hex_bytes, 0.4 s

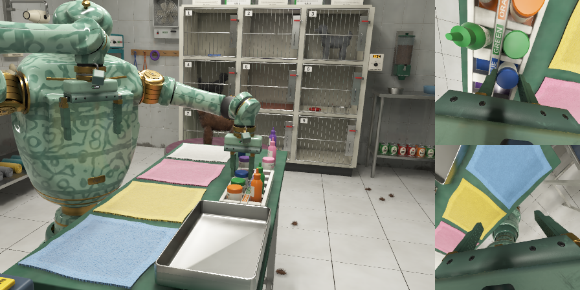R -286 193 880, 0 100 0, -75 0 -66, 110. L 86 371 1138, -1 100 -2, -97 -1 22, 43. Base. Camera 430, 1 24 97, 100 -3 0

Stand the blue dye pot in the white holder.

8008008008008008000007FC80586C800800800A3F800800800
